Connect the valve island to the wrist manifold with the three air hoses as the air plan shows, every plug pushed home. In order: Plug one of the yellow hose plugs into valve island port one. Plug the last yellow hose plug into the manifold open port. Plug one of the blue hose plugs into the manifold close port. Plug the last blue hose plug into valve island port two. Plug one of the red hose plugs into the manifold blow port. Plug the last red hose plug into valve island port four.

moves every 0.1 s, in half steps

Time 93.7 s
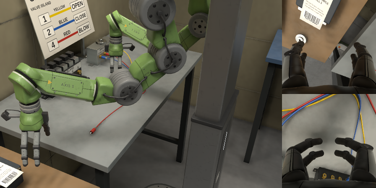C531 R476689616501600494511494401028t519478631i518522631m482522631r482478631e544642590 L425678463500600500496500600126t518574647i518426647m482426647r482574647e495634488

R488506380500460500500
R488506380500462500500
R487504382500462500500
R487504382499462501500
R487504382500462503500
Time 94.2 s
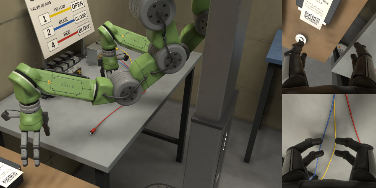C531 R472690588502600497542496409028t519478631i518522631m482522631r482478631e546643586 L425678463500600500496500600126t518574647i518426647m482426647r482574647e495634488

R488504380500462503500
R486504379499460501500
R485504380499460501500
R484504379500462503500
R485504377500462503500
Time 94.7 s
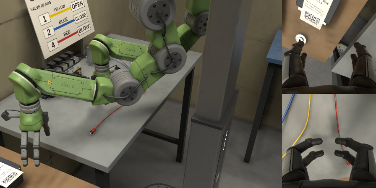C531 R468692552502600500574499432028t519478631i518522631m482522631r482478631e539643580 L425678463500600500496500600126t518574647i518426647m482426647r482574647e495634488

R484504379499462501500
R485504380499462501500
R487502390497464503500
R489504406497470503500
R493514439497480503500
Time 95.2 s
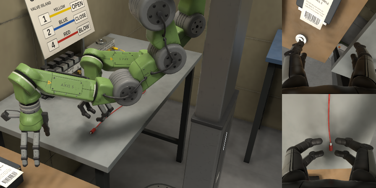C531 R464693524501600501591500458028t519478631i518522631m482522631r482478631e528640567 L425679462500600500496500600126t518574647i518426647m482426647r482574647e495634488

R497522470499490501500
R501518490
hold
hold
R501500501
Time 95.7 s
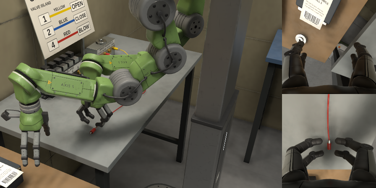C531 R463696522500600500592500460028t519478631i518522631m482522631r482478631e527640565 L425678463500600500496500600126t518574647i518426647m482426647r482574647e495634488

hold
hold
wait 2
R504498501
R506500503
hold
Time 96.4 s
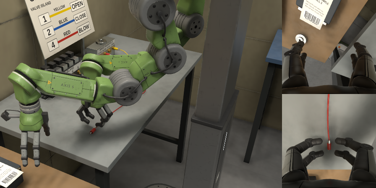C531 R464696522500600500592500460028t519478631i518522631m482522631r482478631e527640566 L425678463500600500496500600126t518574647i518426647m482426647r482574647e495634488

hold
R501498501
hold
R501506501
R501522501
R501532499
R503532500
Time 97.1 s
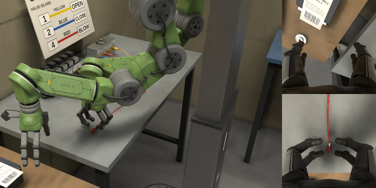C531 R463701522501600500592500460028t519478631i518522631m482522631r482478631e527641566 L425678463500600500496500600126t518574647i518426647m482426647r482574647e495634488

R503526500t500506500i500495500m500495500r500505500
R501522501
R501516501t500506500i500495500m500495500r500505500
Ri500495500m500495500r500505500
Rt500502500i500495500m500495500r500505500
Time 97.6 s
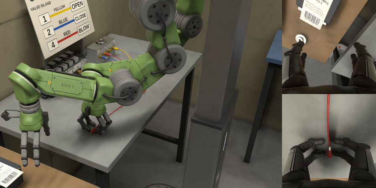C531 R463705522500600500592500460016t519484631i518517631m482516630r482484630e527642565 L425678463500600500496500600126t518574647i518426647m482426647r482574647e495634488

Rt500502500i500495500m500495500r500505500
Rt500503500i500495500m500495500r500505500
Rt500503500i500495500m500501500r500499500
Rt500504500i500495500m500501500r500499500
Rt500504500i500495500
